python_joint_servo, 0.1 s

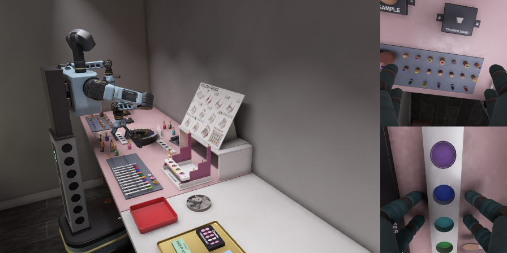R joints 72 11 -110 113 -116 77 116, 260 27 774, 0 0 -100, -99 13 0, 54, tips 18 -35 131, 19 35 131, -19 35 131, -19 -35 131. L joints 44 100 -36 119 -79 94 -68, 356 422 1016, 0 0 -100, 0 -100 0, 112, tips 19 66 131, 19 -66 131, -19 -66 131, -19 66 131. Torso joints 683. Base. Camera -332 -1659 1458, 54 77 -33, 82 -58 -1
right.servo_j([1.254, 0.185, -1.917, 1.972, -2.026, 1.343, 2.022])
right.gripper.move(0.054)
right.move_thumb(0.018, -0.035, 0.131)
right.move_index(0.019, 0.035, 0.131)
right.move_middle(-0.019, 0.035, 0.131)
right.move_ring(-0.019, -0.035, 0.131)
left.servo_j([0.776, 1.754, -0.631, 2.070, -1.383, 1.642, -1.185])
left.gripper.move(0.112)
left.move_thumb(0.019, 0.066, 0.131)
left.move_index(0.019, -0.066, 0.131)
left.move_middle(-0.019, -0.066, 0.131)
left.move_ring(-0.019, 0.066, 0.131)
torso.move(0.683)
base.move(0.000, 0.000, 0.000)

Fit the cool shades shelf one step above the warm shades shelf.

right.servo_j([1.253, 0.187, -1.922, 1.973, -2.035, 1.336, 2.016])
left.servo_j([0.776, 1.752, -0.631, 2.068, -1.384, 1.643, -1.185])
